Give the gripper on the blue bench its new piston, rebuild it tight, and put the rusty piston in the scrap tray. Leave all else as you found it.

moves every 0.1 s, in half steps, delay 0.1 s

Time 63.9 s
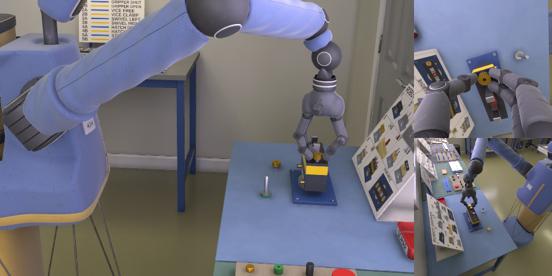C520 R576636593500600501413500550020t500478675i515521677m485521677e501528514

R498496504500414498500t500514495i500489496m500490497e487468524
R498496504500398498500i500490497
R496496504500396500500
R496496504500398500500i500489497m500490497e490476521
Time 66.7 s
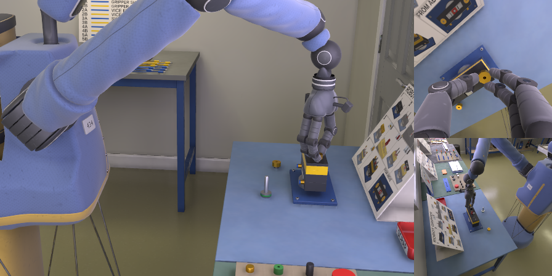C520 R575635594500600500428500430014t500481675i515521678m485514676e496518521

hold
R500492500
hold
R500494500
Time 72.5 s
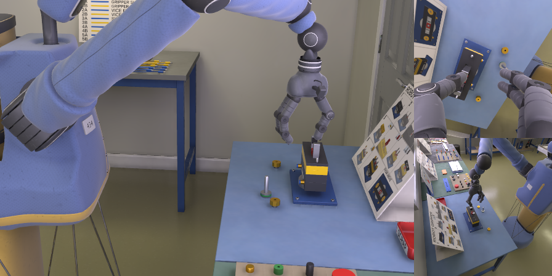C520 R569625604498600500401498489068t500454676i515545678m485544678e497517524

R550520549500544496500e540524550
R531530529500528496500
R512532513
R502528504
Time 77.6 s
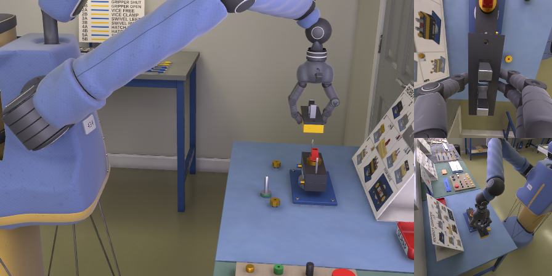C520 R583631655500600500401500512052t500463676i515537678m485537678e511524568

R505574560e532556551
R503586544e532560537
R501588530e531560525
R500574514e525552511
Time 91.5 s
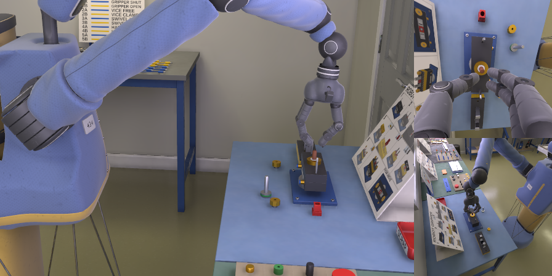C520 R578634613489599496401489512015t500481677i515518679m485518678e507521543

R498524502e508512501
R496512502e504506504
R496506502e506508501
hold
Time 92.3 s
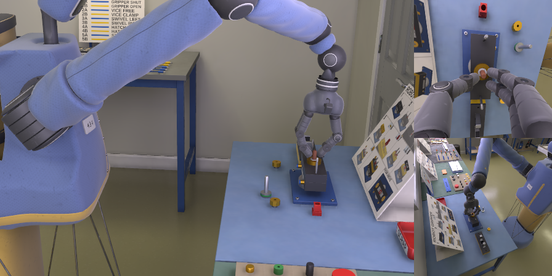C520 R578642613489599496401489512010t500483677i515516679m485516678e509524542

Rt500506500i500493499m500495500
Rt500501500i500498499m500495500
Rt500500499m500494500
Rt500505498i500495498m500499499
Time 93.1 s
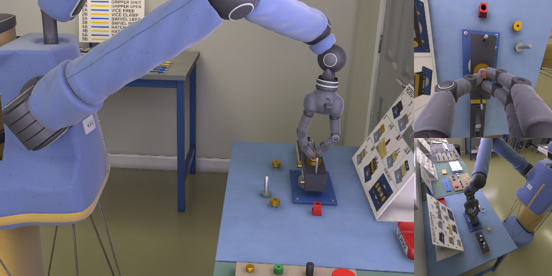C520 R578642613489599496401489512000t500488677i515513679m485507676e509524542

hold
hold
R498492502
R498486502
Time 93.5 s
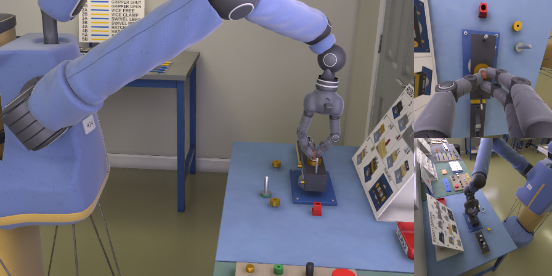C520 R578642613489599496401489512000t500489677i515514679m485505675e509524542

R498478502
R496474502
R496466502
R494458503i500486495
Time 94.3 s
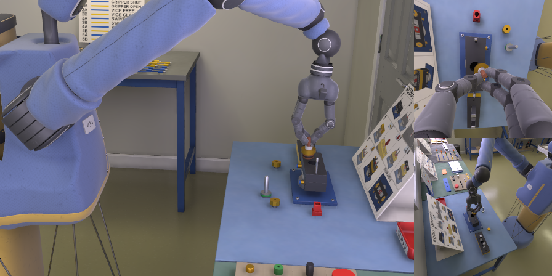C520 R572631614489599496401490512000t500489677i515514680m485505675e504519541

R419536511500500504500e500516464
R421542511e506522467
R427550510500500504500e510528469
R431554512e513530472
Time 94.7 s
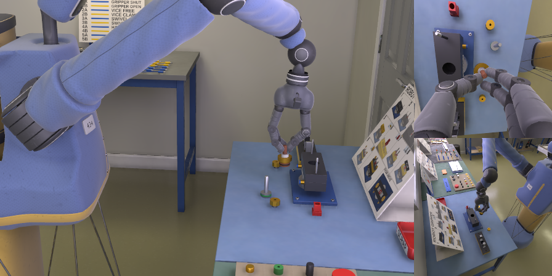C520 R553641616488599496401488512000t500489677i515514680m485505675e504522531

R451548508e516530480
R470536505e515526488
R484520504e509518493
Re506510497
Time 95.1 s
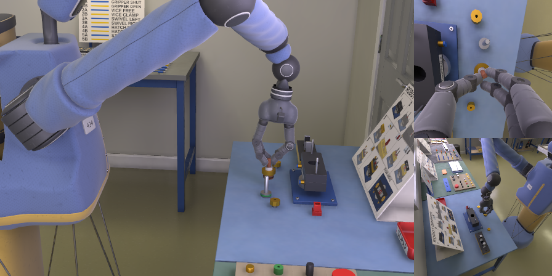C520 R546650617487599496402488512000t500489677i515514680m485505675e506527529

hold
R498496502t500508497i500486494
hold
hold
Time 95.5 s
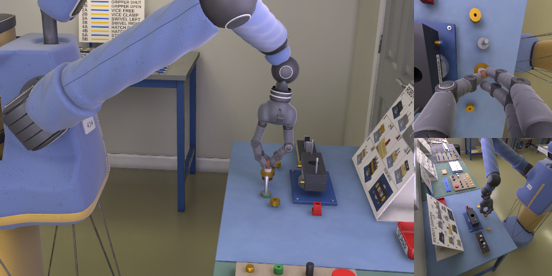C520 R546650617487599496402487512000t500489677i515513680m485505675e506527528

R498510502494500503500
R500524504490500503500
R501524506
R500512504
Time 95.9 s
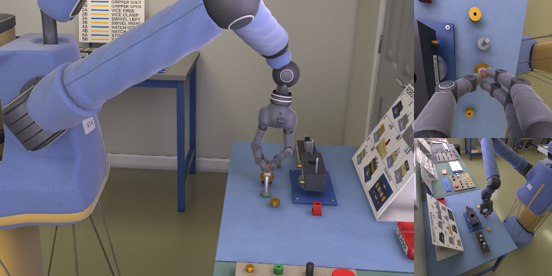C520 R546654617485599492402486513000t500489677i515513680m485505675e508528532

R496506500
R496504500t500506497i500490496
Rt500502499i500496499
Rt500499500i500501500m500501500
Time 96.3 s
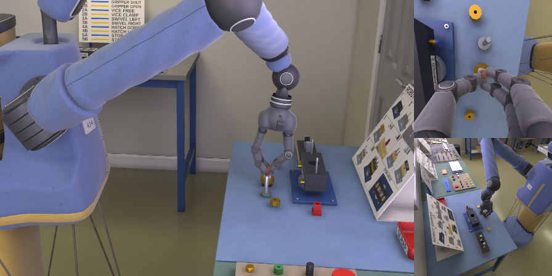C520 R546656617485599492402486513000t500488677i515514680m485505675e509529533

Rt500498500i500502500m500503500
Rt500496500i500503499m500504500
Rt500495500i500504499m500505500
Rt500488500i500510499m500514502
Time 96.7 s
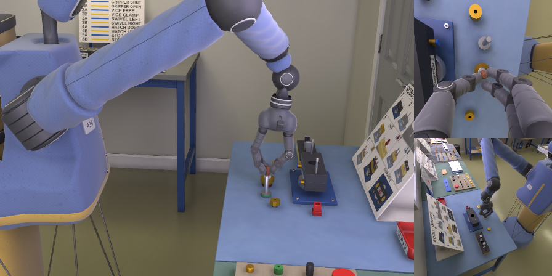C520 R546656617485599492402486513006t500484677i515517679m485508675e509529533

Rt500482500i500516499m500522502
Rm500519502
Ri500508500m500512501
Ri500502500
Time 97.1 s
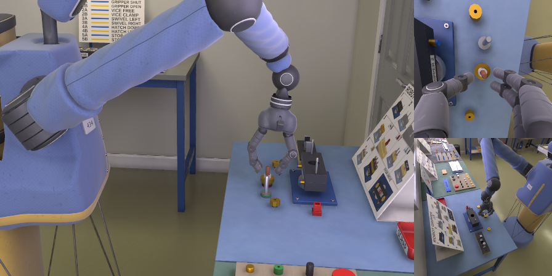C520 R546656617485599492402486513039t500468677i515531678m485528677e509529533

hold
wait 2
R495504491508500483500e485502453
R494510483517500470500
R492516483513500476500
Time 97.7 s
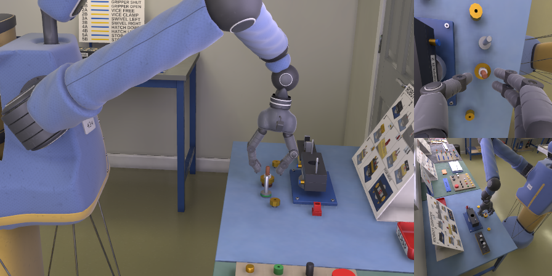C520 R546657616493600496401493512043t500467677i515532678m485531678e506529524

R496520496
R501520506
R501512506t500505500i500495500m500496501
R498504500t500506500i500494500
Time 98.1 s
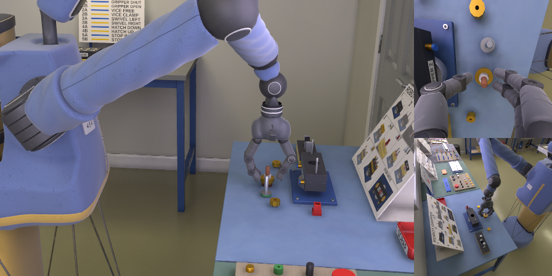C520 R545661615499600500401499512043t500467677i515532678m485531678e507532522

R496498498t500506500i500494500m500495500
Rt500506500i500500499m500494500
Rt500501500i500502500m500494500
Rt500503499i500496499m500498499
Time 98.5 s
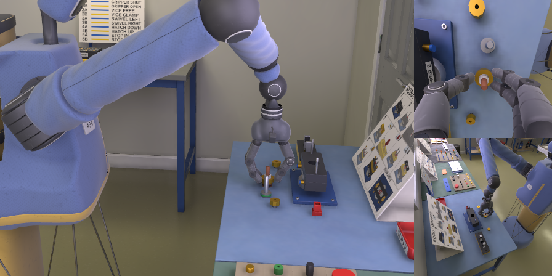C520 R545662615500600500401500512032t500472677i515527678m485527679e507532521

Rt500506498i500493499m500495498
Rm500496498
Rt500507497m500495498
Rt500508497m500495498
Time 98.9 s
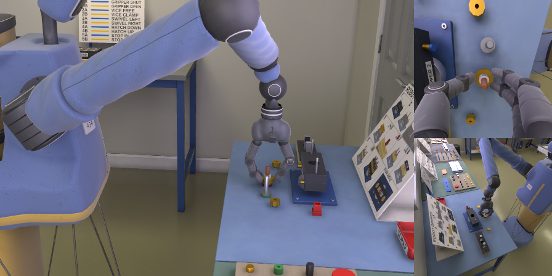C520 R545662615500600500401500512031t500473677i515526678m485526678e507532521

hold
Ri500494498m500494498
hold
R498496502t500508498
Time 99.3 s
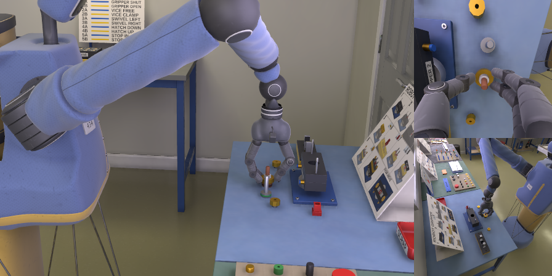C520 R545662615500600500401500512030t500473676i515526678m485526678e507532521

R498492502
R498486502i500493498
R498480502
R498474502t500509497
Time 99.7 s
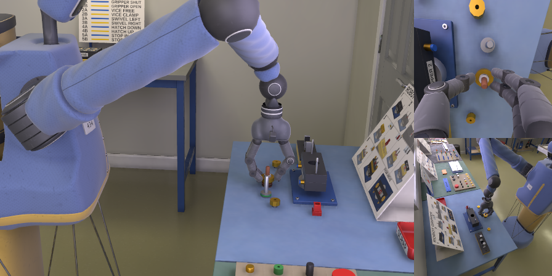C520 R545661615500600500401500512030t500473676i515526678m485526678e507532521

R498466502m500493498
R498456502t500510497i500492498e483478496
R498446502e479472496
R497440506e480472498
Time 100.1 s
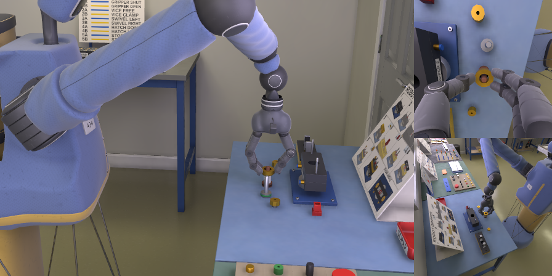C520 R545654615500600500401500512030t500473676i515526678m485526678e504528521

R497454523e492478515
R499474540
R499500561496500500500
R498522569
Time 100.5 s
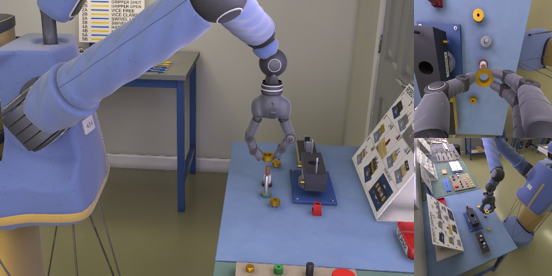C520 R545645619500600500401500512030t500474676i515526678m485526678e502523524

R497544561498500502500
R497556547e536532546
R499550526500500500500
R497536512
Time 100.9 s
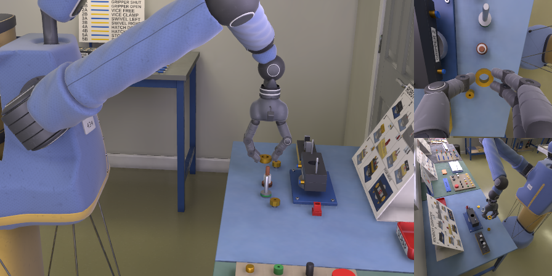C520 R545654631498600498401498512030t500474676i515526678m485526678e509527537

R496520504
R496506502
R498498502
hold
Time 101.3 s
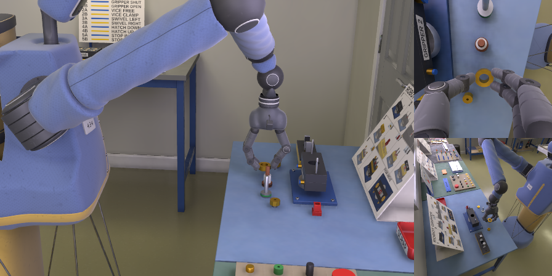C520 R545660633498600498401499512030t500474676i515526678m485526678e512530539

hold
hold
R498512502498500500500
R498524502494500501500
R498524502
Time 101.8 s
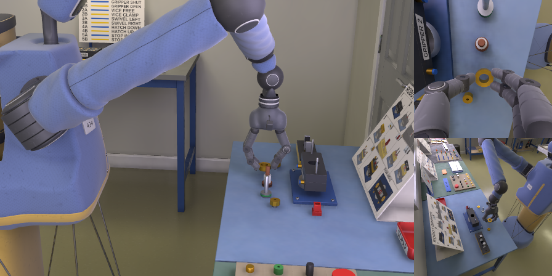C520 R545660633498600498401499512030t500474676i515526678m485526678e512531539

R498516502
R496508500500500498500
R498504500t500507498i500494498m500495499
R498500502t500502499i500498499m500498499
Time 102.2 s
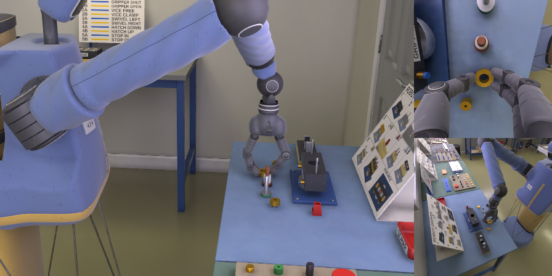C520 R545665633498600496401499512030t500474676i515526678m485526678e514533541

Rt500499500i500501500m500501500
Rt500498500i500502500m500502500
Rt500497500i500503500m500504500
Rt500497500i500504500m500504500
hold
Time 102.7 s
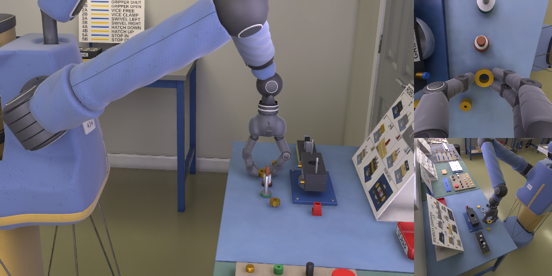C520 R545665633499600496401499512035t500471676i515529678m485528678e514533541

Rt500498500i500501500
hold
hold
R498488502
R498478502
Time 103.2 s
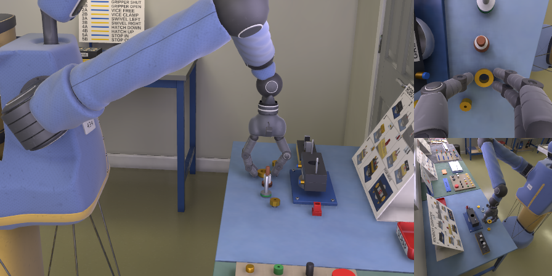C520 R545665633499600496401499512041t500468677i515531678m485531678e514533541

R498468502
R498462498t500504500i500496500m500496500
R498456484502500500500t500505500i500490500m500490500e479478476
R498454466t500505500i500495500m500495500e473476457
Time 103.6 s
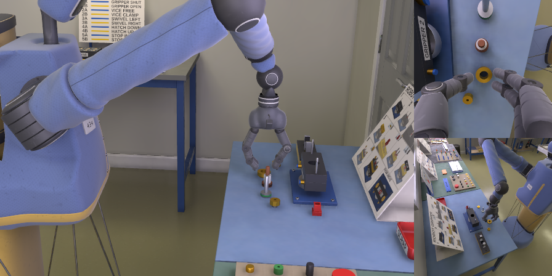C520 R545659632499600496401499512037t500470677i515529678m485529678e512530540

R500452444504500500500t500505500i500495500m500495500e466478433
R502456431506500499500t500505500i500497500m500497500
R501464436t500501500i500498500m500498500
R499474454502500500500t500504499i500496499m500496499
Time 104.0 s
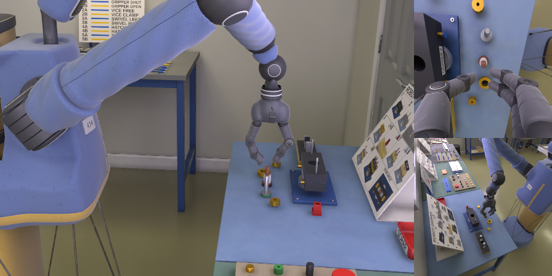C520 R546649619500600500401500512024t500476676i515523678m485522678e504525527

R500486480t500502500i500499500m500499500
R498496496t500505499i500497499m500497499
Rt500499500i500501500m500501500
Rt500499501i500500501
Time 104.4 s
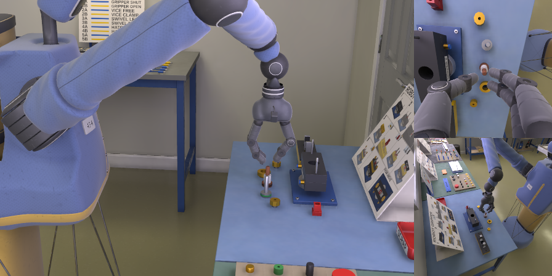C520 R546647615500600500401500512018t500479676i515520677m485520677e501524521

Rt500498501i500501501m500501501
hold
R498504502
R498532500
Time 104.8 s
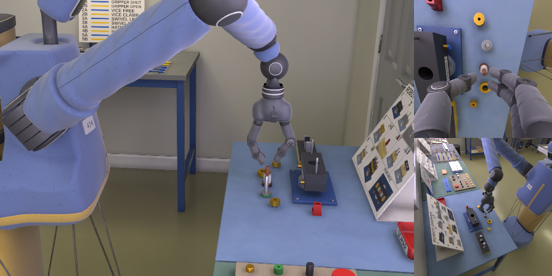C520 R546647615500600500401500512021t500477677i515521678m485521678e501524521

R498560500e524534499
R498562500e524534499
R498542502e518526498
R498524502
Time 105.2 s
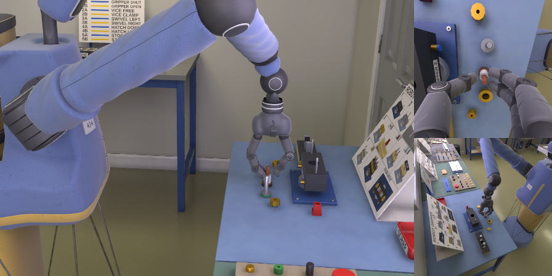C520 R546659615499600500401499512021t500477677i515521678m485521678e505530521

R496514502
hold
hold
hold
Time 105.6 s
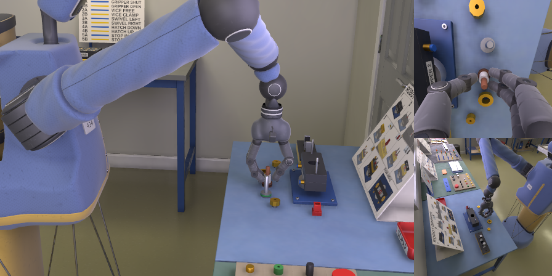C520 R545661615500600500401500512021t500477677i515521678m485521678e507532521

Rt500505500i500495500m500495500
hold
Rt500505500i500494500m500494500
Rt500505500i500494500m500494500
Rt500501500i500494500m500499500
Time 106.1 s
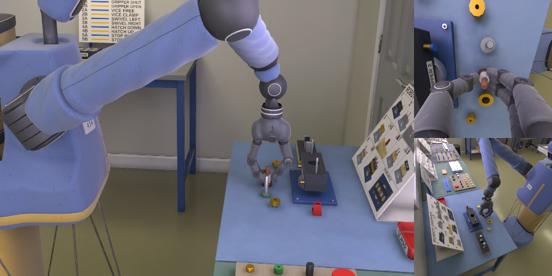C520 R545661615500600500401500512011t500482677i515516679m485516679e507532521

Rt500503499i500498499m500498499
Rt500506497i500497498m500496498
Rt500507497i500497498
Ri500496498
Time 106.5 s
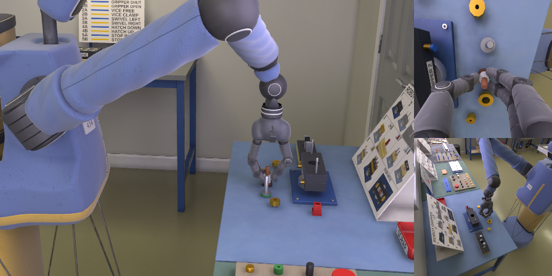C520 R545661615500600500401500512009t500483677i515515678m485515678e507532521

Ri500495498m500496499
Rt500506498
hold
hold
R498492500i500494498m500496498
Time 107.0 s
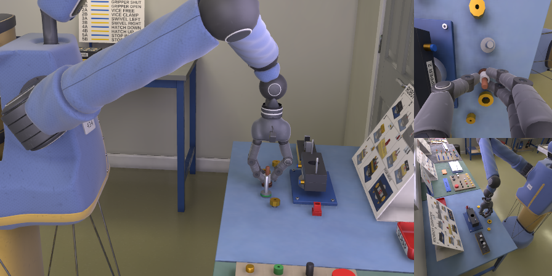C520 R545661615500600500401500512009t500484676i515515678m485514678e507532521

R498488500
R498482502
R498476502t500507498
R498468502m500496499
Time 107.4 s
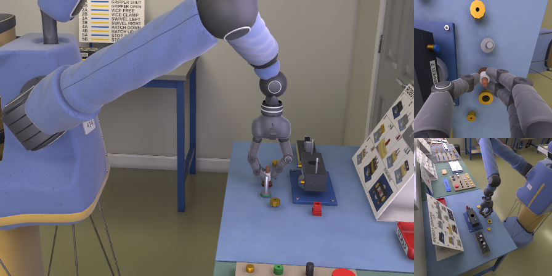C520 R545659615500600500401500512008t500484676i515515678m485514678e506531521

R498460502
R498448502e479474496
R498444498m500495498e477470495
R494450485e476478481
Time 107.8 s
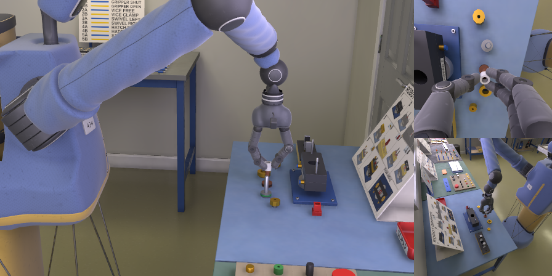C520 R545650615500600500401500512008t500484677i515515678m485514678e503527520

R492464467e474488465
R490478445500500502500e472498449
R488486435e469500441
R489492441500500502500e474504447
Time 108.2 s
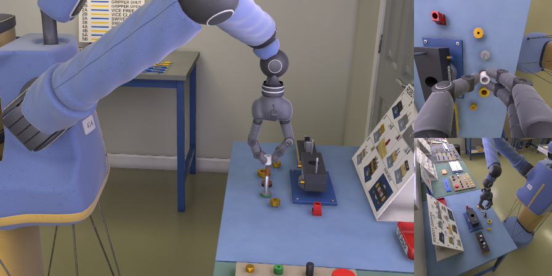C520 R544643604499600501401499512008t500484677i515515678m485514678e495523510

R491494459e482506462
R496494480t500507497i500493498e492504481
R498498496e499504494
Rt500508497i500493497e502502500
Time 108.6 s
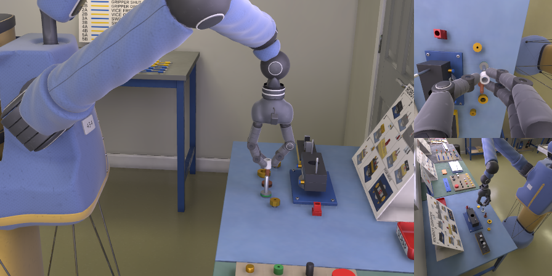C520 R543643598499600501401499512008t500484677i515515679m485514678e492523505

hold
hold
hold
R498514502498500502500
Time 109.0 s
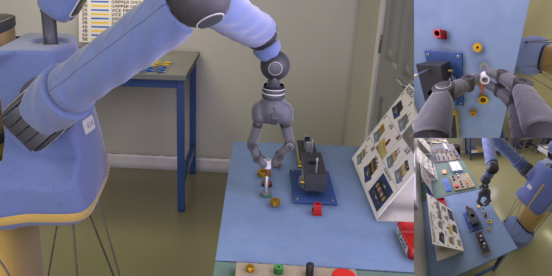C520 R543643598499600501401499512008t500484677i515515678m485514678e492523506

R498528502
R498528502498500502500
R498518502
R498512502
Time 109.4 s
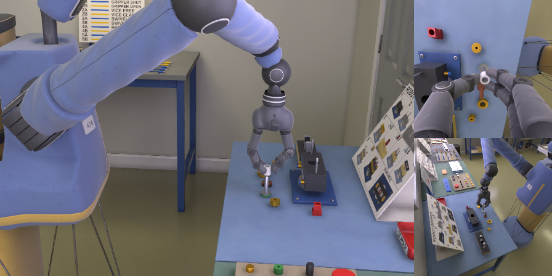C520 R543649598497600500401497512008t500484677i515515678m485514678e495526507

R498510502
R498506502
hold
hold
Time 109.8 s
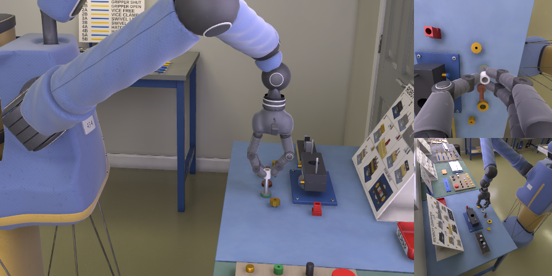C520 R543650598497600500401497512008t500484677i515515678m485514678e496527507

hold
R498512502
R498528502e512514501
R498538500
R498536502
